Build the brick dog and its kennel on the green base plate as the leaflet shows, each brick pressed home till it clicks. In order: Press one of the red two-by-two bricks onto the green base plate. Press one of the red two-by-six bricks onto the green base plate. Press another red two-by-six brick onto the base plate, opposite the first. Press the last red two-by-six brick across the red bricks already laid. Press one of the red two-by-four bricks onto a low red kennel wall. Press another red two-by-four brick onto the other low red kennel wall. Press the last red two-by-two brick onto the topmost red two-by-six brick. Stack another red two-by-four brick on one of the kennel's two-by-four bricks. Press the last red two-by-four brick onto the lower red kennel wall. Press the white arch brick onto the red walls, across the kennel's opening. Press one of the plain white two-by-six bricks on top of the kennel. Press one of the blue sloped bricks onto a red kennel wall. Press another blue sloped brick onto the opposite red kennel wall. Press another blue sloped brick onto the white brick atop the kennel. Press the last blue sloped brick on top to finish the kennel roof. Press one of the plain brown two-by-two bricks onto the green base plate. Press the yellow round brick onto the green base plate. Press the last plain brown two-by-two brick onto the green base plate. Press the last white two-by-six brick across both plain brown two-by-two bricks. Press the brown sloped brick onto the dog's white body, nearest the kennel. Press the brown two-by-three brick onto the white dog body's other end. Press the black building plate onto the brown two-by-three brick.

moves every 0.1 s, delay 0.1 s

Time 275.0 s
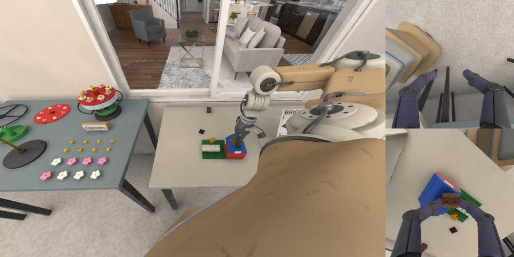C548 R551626344499600500420500440024t500480645i500522646e601539333 L393627224500600499400500508051t500534646i500467646e373536180 E458548

R474501509501476499500e474507521
R477501508501478500500e476500517
R475507508501475500500e474500517
R474514509500470500500e470502517
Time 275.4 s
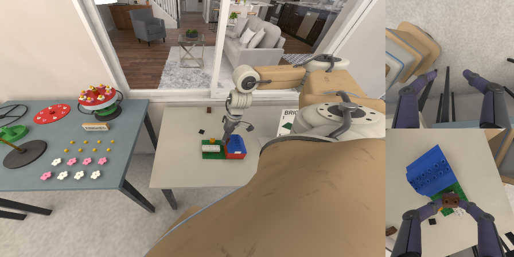C548 R539628348500600500449500414024t500480645i500522646e590544342 L393628224500600499400500508051t500534646i500467646e374537180 E458548

R482521507500470500500e477503512
R492525502501474500500e487506506
R499522499501480501500
R501516499501485501500
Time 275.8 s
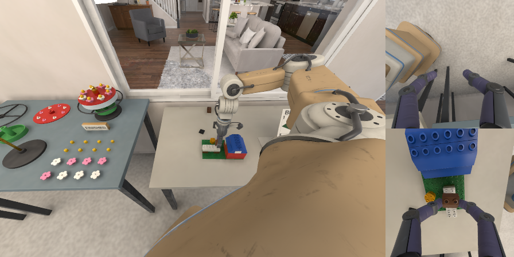C548 R533636351501600500484500401024t500480645i500522646e580545347 L393627223500600499400500508051t500534646i500467646e374536179 E458548

R501508499501492501500
hold
R501499499500500500500
R501499499500500500500
hold
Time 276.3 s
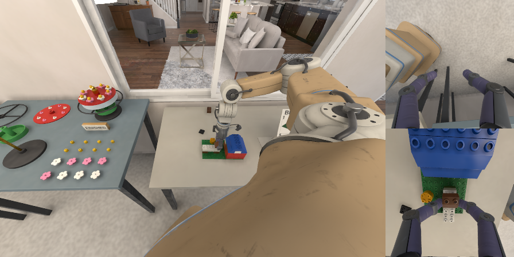C548 R533641351500600500499500400024t500480645i500522646e580547347 L393627223500600499400500508051t500534646i500467646e374536180 E458548

R500499499
R500503500499500500500
R501507501497500500500
R500506501
R500503500
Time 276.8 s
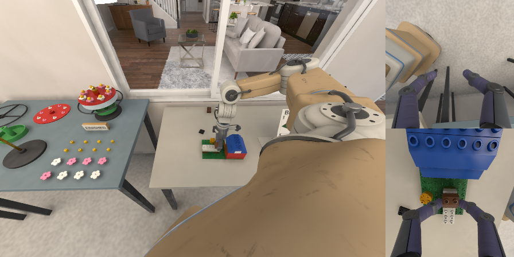C548 R533643351500600498499498400024t500480645i500522646e579548348 L393627224500600500400500508051t500534646i500467646e374536180 E458548

R501502499
R501502498
R500500499
R500499499
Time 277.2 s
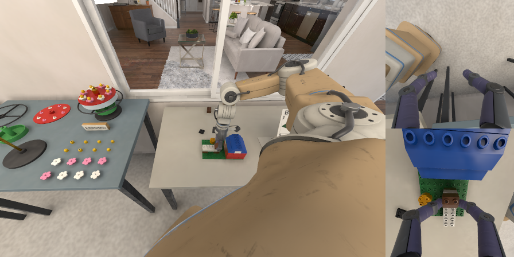C548 R533644351500600497499497400024t500480645i500522646e579549348 L393627223500600499400500508051t500534646i500467646e374536180 E458548

hold
hold
R500503499
R500506499
R501505498
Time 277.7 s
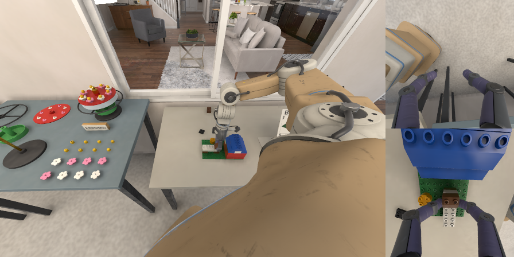C548 R533645352500600498499498400024t500480645i500522646e579549348 L393627224500600500400500508051t500534646i500467646e374536180 E458548

hold
hold
R500500499t500515495i500476491
R500498499t500499500i500499500
R500497499t500498500i500502500
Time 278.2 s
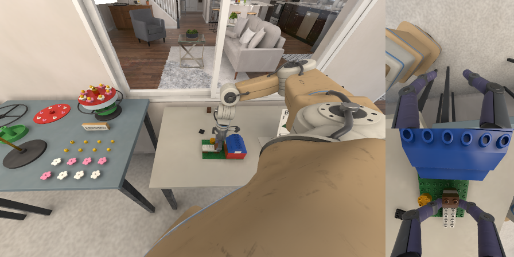C548 R533645352500600498499498400025t500480645i500521646e579549348 L393628224500600499400500508051t500534646i500467646e374537180 E458548

R500496499t500496500i500504500
R500491499t500493500i500506500
R501484500t500492500i500507500
R503479504t500495500i500504500
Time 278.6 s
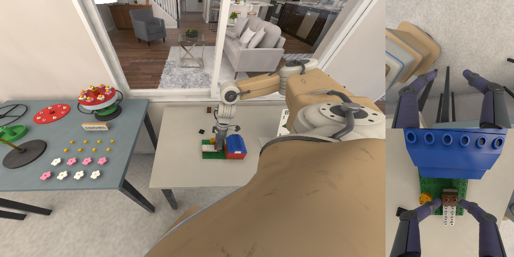C548 R533643351500600498499498400034t500475645i500526646e579548347 L393627223500600499400500508051t500534646i500467646e374536180 E458548

R505478508
R508482515
R509488521
R509493520
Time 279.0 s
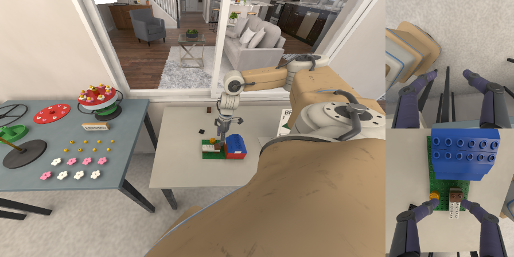C548 R535635357500600498499498400043t500470645i500530646e582545347 L393627224500600500400500508051t500534646i500467646e374536180 E458548

R508495516
R505497509
hold
hold
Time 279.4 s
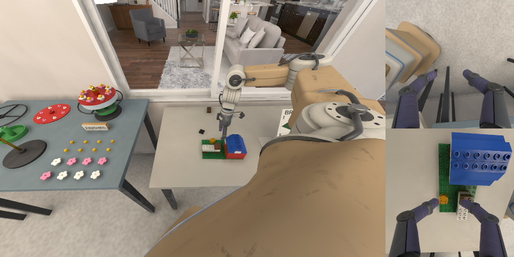C548 R538633363500600497499497400043t500470645i500530646e583544346 L393627223500600499400500508051t500534646i500467646e374536179 E458548

hold
B499498503
B495492512
B491483525
R503499500500500500500 B486474538
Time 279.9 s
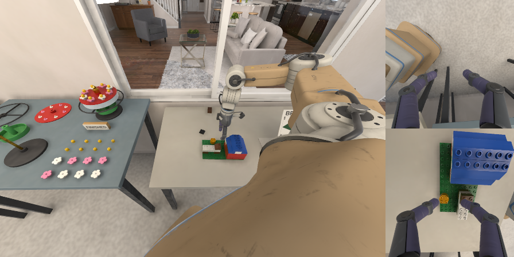C548 R538633363500600498499498400043t500470645i500530646e584544346 L393628223501600499400501508051t500534646i500467646e375536180 E458548

B482466550
B479459561
B478454567
B476450572
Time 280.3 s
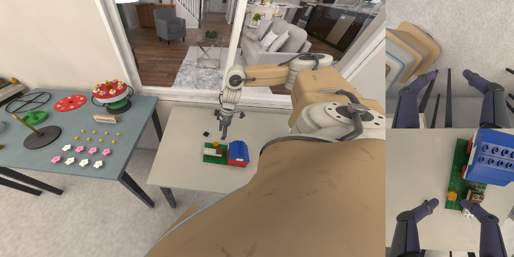C548 R538633363500600498499498400043t500470645i500530646e583544346 L393627224500600500400500508051t500534646i500467646e374536180 E458548

B475450572
B476451571
B477453568
B479458562
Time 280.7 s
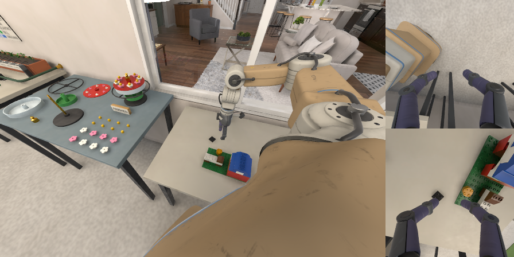C548 R538633363500600497499497400043t500470645i500530646e582544349 L393627224500600500400500508051t500534646i500467646e378536177 E458548

B481463555
B485471543
B489479530
B494489516
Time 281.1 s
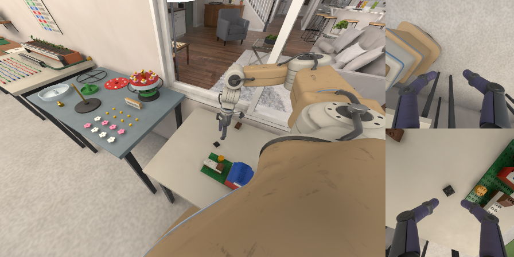C548 R537634363500600497499497400043t500470645i500530646e582544346 L392627224500600500400500508051t500534646i500467646e373536180 E458548

hold
hold
hold
hold
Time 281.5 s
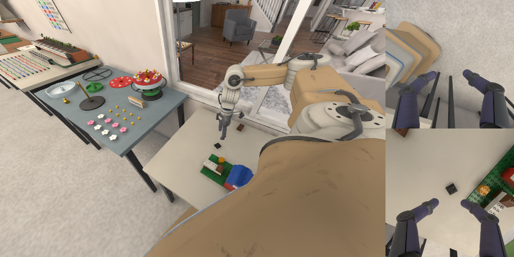C548 R537633363500600497499497400043t500470645i500530646e582544346 L392628223500600500400500508051t500534646i500467646e373537179 E458548

R509500505500512500500
R516501510500525500500
R520502513501531500500
R521502515501533500500
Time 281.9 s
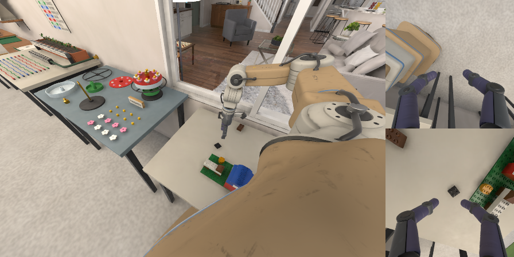C548 R541634365500600497481497402043t500470645i500530646e585544345 L393627223500600500400500508051t500534646i500467646e374536180 E458548

R521502515500534500500
R522503514500535500500
R521503514501534500500
R521502514501533500500
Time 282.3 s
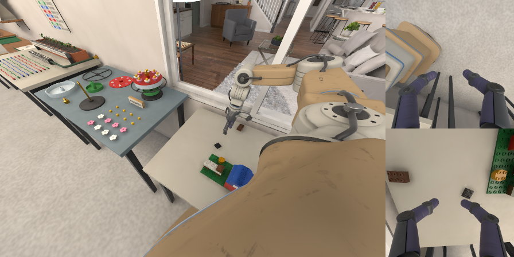C548 R550636372499600498434498425043t500470645i500530646e589544343 L393627223500600500400500508051t500534646i500467646e374536179 E458548

R521502515501534500500
R521502515501534499500
R521502514500533499500
R521503514500533500500
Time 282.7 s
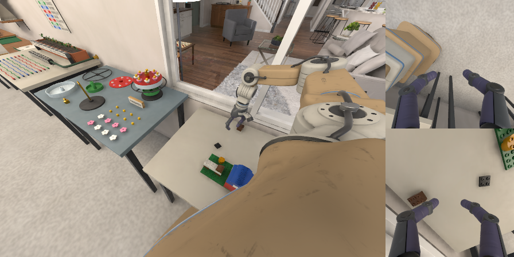C548 R559638379499600499406498467043t500470645i500530646e590545342 L393627223500600500400500508051t500534646i500467646e373536180 E458548

R522503515501534500500
R521503514501534499500
R520503514500533499500
R520503514500533499500
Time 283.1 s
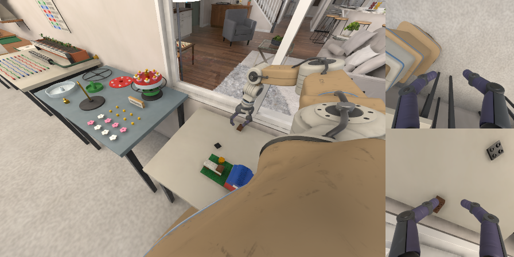C548 R568639385499600500401499511043t500470645i500530646e590546342 L393627223500600499400500508051t500534646i500467646e373536179 E458548

R519505513500532499500
R516507510501528499500
R509504505501517499500
R503500501
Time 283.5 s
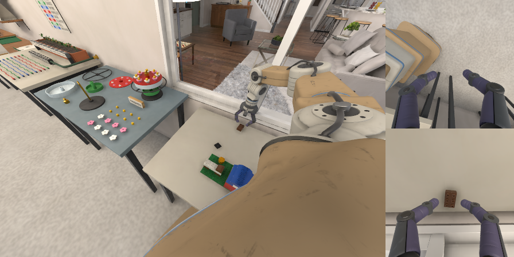C548 R577643392500600500421500561043t500470645i500530646e585549344 L393627223500600499400500508051t500534646i500467646e373536179 E458548

hold
hold
R500506501t500498500i500501500e492502504
R499515504500499500500e484507506
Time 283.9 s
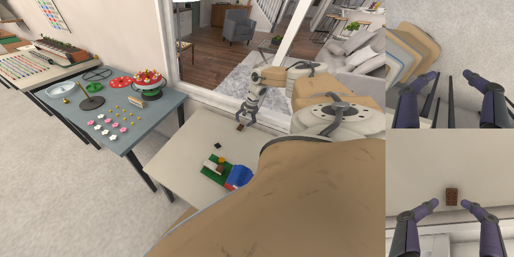C548 R578643392500600500424500565043t500470645i500530646e585549344 L393627223500600499400500508051t500534646i500467646e373536179 E458548

R498520504500498500500e482513505
R499521501501498500500e485516505
R500517499e489513503 L500499498
R501512498t500504500i500495500
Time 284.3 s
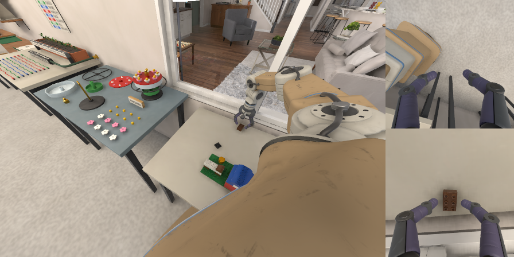C548 R577652394500600500422500563045t500468645i500530646e578554347 L393627223500600499400500508051t500534646i500467646e374536179 E458548

R500506499
R499500499
Rt500504500i500495500
R501498498500500500500i500496500
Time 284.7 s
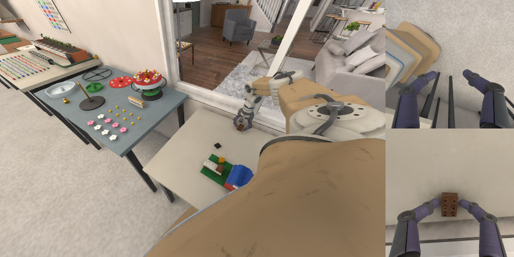C548 R577656394500600500422500563037t500472645i500526646e576557347 L393628223500600499400500508051t500534646i500467646e373537179 E458548

Rt500504500i500496500
Rt500504500i500496500
Ri500496500
Rt500503499i500493498
Rt500515495i500476491
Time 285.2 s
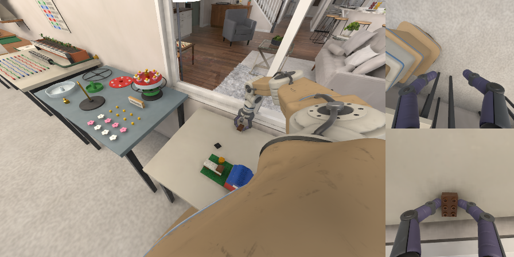C548 R578656394500600500422500563029t500476646i500522647e576557347 L393628223500600499400500508051t500534646i500467646e373537179 E458548

Rt500526489i500462480
Rt500529486i500459476
R500496499t500531486i500459476
R500489499
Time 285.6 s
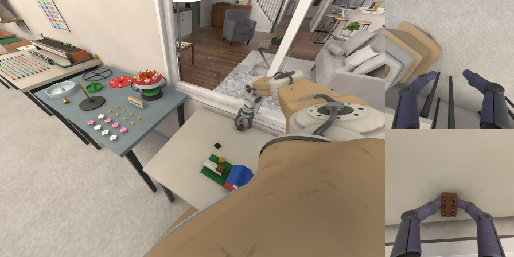C548 R578656394500600500422500563025t500478645i500519646e576557347 L393628223500600499400500508051t500534646i500467646e373537179 E458548

R498481497500499500500t500529486
R490479488500493500500
R481480478500486500500
R473483468500479500500
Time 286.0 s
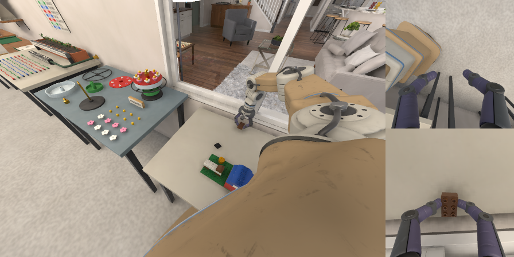C548 R576650392500600500420500559024t500478645i500520646e582552345 L393628223500600499400500508051t500534646i500467646e373537179 E458548

R466487462500473500500
R462490457499470500500
R461492456499469501500
R461493455499469501500
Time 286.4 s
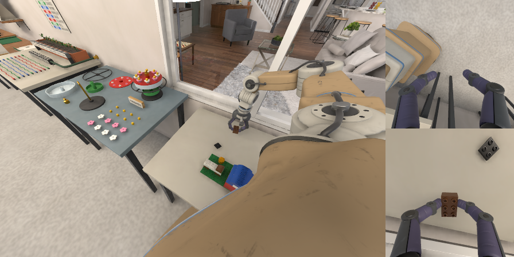C548 R562644377501600501403500525024t500478645i500520646e591547341 L393628223500600499400500508051t500534646i500467646e373537179 E458548

R461493455499468500500
R460493455499468500500
R460494455499468500500e480504512
R461494456499469500500
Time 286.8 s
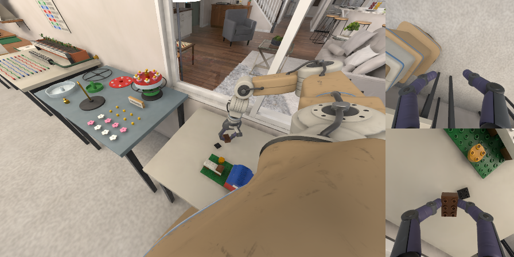C548 R545642358500600501402500478024t500478645i500520646e589547342 L393628223500600499400500508051t500534646i500467646e373537180 E458548

R462493457499470500500
R466495462499473500500e465506515
R470496466499476500500e461499515
R475496471500480500500e461494513
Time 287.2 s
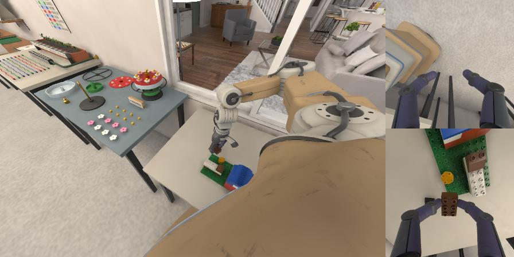C548 R529640340500600501422500437024t500478645i500520646e576550349 L393628223500600499400500508051t500534646i500467646e374537180 E458548

R480497476500484500500e466493510
R487501484499488500500e475497505
R493504490499491500500
R497503496
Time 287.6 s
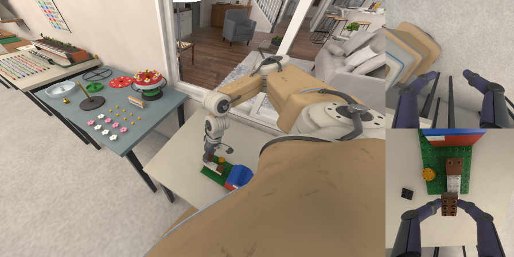C548 R520639330500600501441501420024t500478645i500520646e562548353 L393628223500600500400500508051t500534646i500467646e374537180 E458548

hold
R501499499500499500500
hold
R501500499500500501500
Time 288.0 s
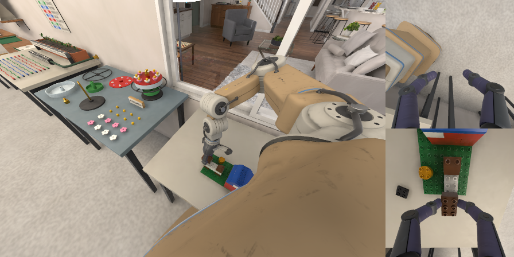C548 R519640329500600500444500417024t500478645i500520646e560548353 L393627223500600500400500508051t500534646i500467646e374536179 E458548

R501501498502500505500
R502503496503500508500
R502504497502500506500
R502504498
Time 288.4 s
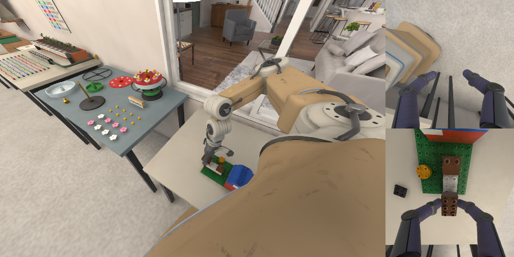C548 R519641329495600502444499417024t500478645i500520646e564550352 L393628223500600500400500508051t500534646i500467646e374536179 E458548

R500503499
R500503500
R501502500
R501501499
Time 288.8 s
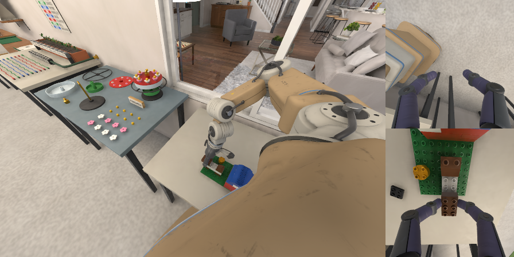C548 R519643329492600503444498417024t500478645i500520646e566551352 L393628223500600500400500508051t500534646i500467646e374536180 E458548

hold
R501500499
hold
hold
R501504499
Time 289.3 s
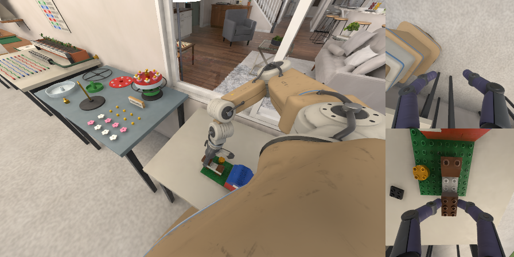C548 R519644329492600503444498417024t500478645i500520646e566551352 L393628223500600500400500508051t500534646i500467646e374536180 E458548

R501507499
R501506499
hold
hold
Rt500520492i500462480
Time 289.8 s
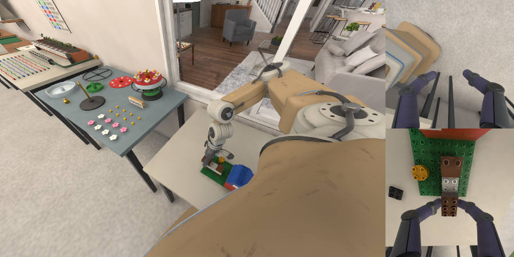C548 R519645329492600503444498417024t500479645i500520646e566552352 L393628224500600500400500508051t500534646i500467646e374537180 E458548

Rt500508500i500482496
Rt500480507i500511505
Rt500456504i500538505
Rt500458501i500553500
R501499499t500466495i500540498
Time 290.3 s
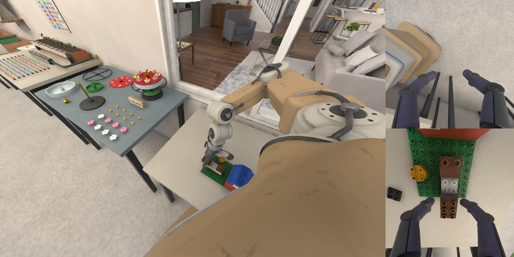C548 R519646329492600503444498417072t500450652i500539652e566553351 L393628223500600499400500508051t500534646i500467646e374536180 E458548

Rt500484495i500525494
hold
Ri500506498
hold
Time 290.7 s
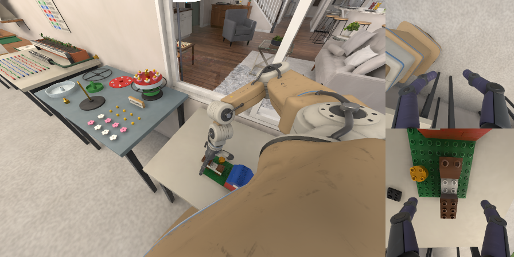C548 R519646328492600503444498417126t500426646i500572647e566553351 L393627223500600500400500508051t500534646i500467646e374536180 E458548

Rt500499500
R500497499
R500494499
R501489500
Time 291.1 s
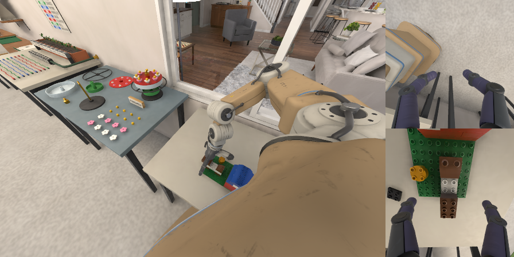C548 R519646328492600503444498417126t500425646i500574647e566553351 L393627223500600500400500508051t500534646i500467646e374536179 E458548

R501482500
R502476503500502499500
R506471509500507498500
R512475522499511498500t500512500i500488500e518477498
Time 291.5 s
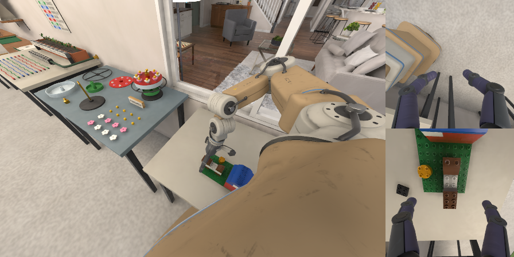C548 R520637330492600503442498418126t500425646i500574647e567549352 L393628223500600500400500508051t500534646i500467646e374536180 E458548

R520486537498515497500
R524498546498516497500t500511500i500489500
R526506547499516497500t500507499i500490499
R523512542499515498500t500507500i500489500
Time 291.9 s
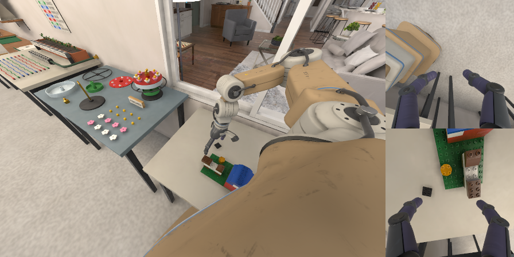C548 R528633346497600502426499433107t500438646i500561647e577542349 L393627223500600500400500508051t500534646i500467646e374536179 E458548

R518517533499513498500t500506500i500489500
R513518524500510498500t500506500i500488500
R510517517500508499500t500507500i500489497
R506511510500505500500t500507500i500489493
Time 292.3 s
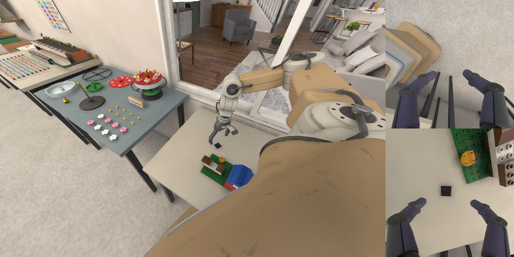C548 R535640360500600500415499448085t500446646i500548647e580544347 L393627223500600500400500508051t500534646i500467646e374536179 E458548

R503504504t500508500i500488486
R501500500501501500500t500508498i500488487
Rt500508495i500495493
Rt500508491i500497496
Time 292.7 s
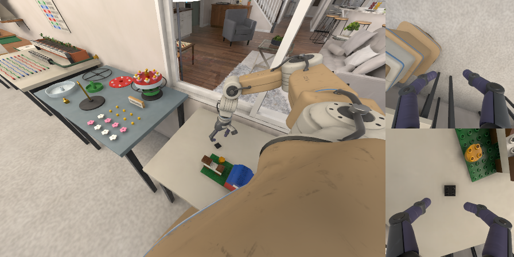C548 R536643362500600500413499450063t500454646i500534635e580545347 L393627223500600500400500508051t500534646i500467646e374536179 E458548

Rt500509488i500498498
Rt500512492i500497499
Rt500511498i500486494
Rt500499500i500499500
